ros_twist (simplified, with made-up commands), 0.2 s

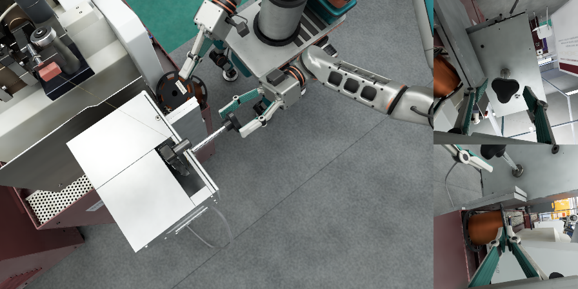R 524 116 890, 85 25 -46, 46 7 89, 4. L 505 306 895, 100 0 0, 0 86 50, 85. Camera 670 471 1578, -13 -20 -97, -80 60 -2

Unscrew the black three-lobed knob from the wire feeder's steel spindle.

right_twist: {linear: {x: 0.000, y: 0.000, z: 0.000}, angular: {x: 0.00, y: 0.00, z: 0.00}}
right_gripper: {position: 0.000}
left_twist: {linear: {x: 0.003, y: -0.009, z: -0.015}, angular: {x: 1.15, y: 0.00, z: 0.00}}
left_gripper: {position: 0.085}
